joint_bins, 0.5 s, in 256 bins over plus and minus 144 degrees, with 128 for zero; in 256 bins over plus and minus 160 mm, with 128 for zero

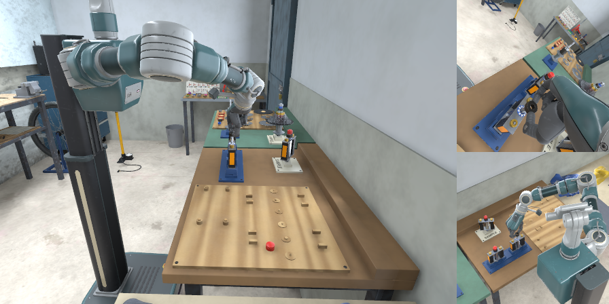R joints 100 36 -111 101 129 -50 -61, 460 9 140, 0 1 -100, -30 95 1, 9, tips 18 29 107, 18 63 108, 7 45 63, -10 43 56, -22 42 50. Torso joints 731. Base. Camera 498 -869 440, -6 92 -38, 100 7 1

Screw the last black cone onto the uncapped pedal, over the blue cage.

127 128 128 128 127 128 128 0 128 128 128 128 128 128 128 128 128 128 128 128 128 128 128 128 128 128 128
